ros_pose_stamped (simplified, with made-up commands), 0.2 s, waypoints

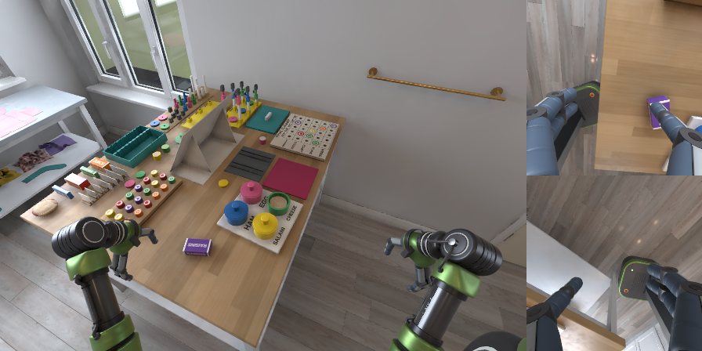R 401 -411 1008, 0 0 -100, -96 -29 0, 90, tips 0 -54 145, 12 53 146, -12 53 146. L 474 347 998, 0 0 -100, 90 -43 0, 103, tips 0 60 145, 12 -60 146, -12 -59 146. Base. Camera 114 -5 1691, 70 -3 -71, -5 -100 0
right_pose: {position: {x: 0.4009, y: -0.4110, z: 1.0082}, orientation: {x: -0.802, y: 0.597, z: 0.001, w: 0.002}}
right_gripper: {position: 0.0898}
right_thumb: {thumb_x: 0.0000, thumb_y: -0.0538, thumb_z: 0.1452}
right_index: {index_x: 0.0115, index_y: 0.0533, index_z: 0.1464}
right_middle: {middle_x: -0.0115, middle_y: 0.0530, middle_z: 0.1463}
left_pose: {position: {x: 0.4745, y: 0.3474, z: 0.9979}, orientation: {x: 0.845, y: 0.534, z: 0.003, w: 0.000}}
left_gripper: {position: 0.1027}
left_thumb: {thumb_x: 0.0000, thumb_y: 0.0603, thumb_z: 0.1453}
left_index: {index_x: 0.0115, index_y: -0.0599, index_z: 0.1465}
left_middle: {middle_x: -0.0115, middle_y: -0.0592, middle_z: 0.1462}
base: {forward: 0.0000, left: 0.0000, turn_left: 0.000}

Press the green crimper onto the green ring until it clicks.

right_pose: {position: {x: 0.4008, y: -0.4103, z: 1.0086}, orientation: {x: -0.803, y: 0.596, z: 0.002, w: 0.002}}
right_gripper: {position: 0.0894}
right_thumb: {thumb_x: 0.0000, thumb_y: -0.0535, thumb_z: 0.1452}
right_index: {index_x: 0.0115, index_y: 0.0529, index_z: 0.1464}
right_middle: {middle_x: -0.0115, middle_y: 0.0526, middle_z: 0.1463}
left_pose: {position: {x: 0.4744, y: 0.3482, z: 0.9976}, orientation: {x: 0.845, y: 0.534, z: 0.003, w: 0.001}}
left_gripper: {position: 0.1024}
left_thumb: {thumb_x: 0.0000, thumb_y: 0.0601, thumb_z: 0.1453}
left_index: {index_x: 0.0115, index_y: -0.0598, index_z: 0.1464}
left_middle: {middle_x: -0.0115, middle_y: -0.0589, middle_z: 0.1462}
base: {forward: 0.0000, left: 0.0029, turn_left: -0.012}
